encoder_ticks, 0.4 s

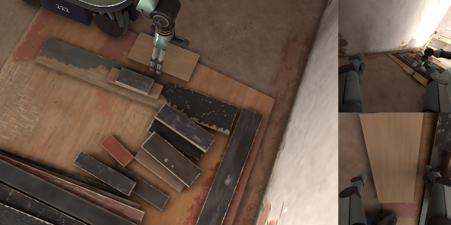R joints -3 -4 74 -3 -73 90, 370 -201 44, -1 0 -100, 1 -100 0, 126, tips 0 -72 146, 12 71 147, -12 71 147. L joints -20 34 82 136 -60 -9, 408 271 277, 59 -81 -7, -75 -57 32, 126, tips 0 75 145, 12 -74 147, -12 -74 147. Torso joints 167. Camera 584 -749 1085, -10 32 -94, 92 39 3
2017,2000,2894,2009,1221,3077,126,0,-72,146,12,71,147,-12,71,147,1818,2433,2984,3595,1365,1946,126,0,75,145,12,-74,147,-12,-74,147,167

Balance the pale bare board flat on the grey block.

2020,1994,2882,1988,1232,3091,126,0,-72,146,12,71,147,-12,71,147,1818,2433,2984,3595,1365,1946,126,0,75,145,12,-74,147,-12,-74,147,167
